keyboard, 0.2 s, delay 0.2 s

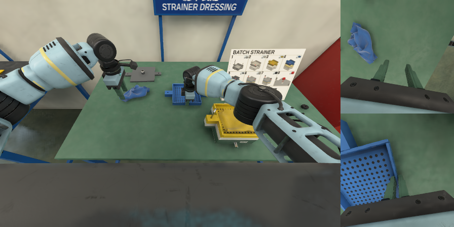R 108 552 478, 0 100 0, -1 0 -100, 8. L -226 388 399, 0 100 1, 1 1 -100, 45. Base. Head 0 54. Camera 573, 0 81 58, 100 0 0

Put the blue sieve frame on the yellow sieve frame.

R> r8 x8
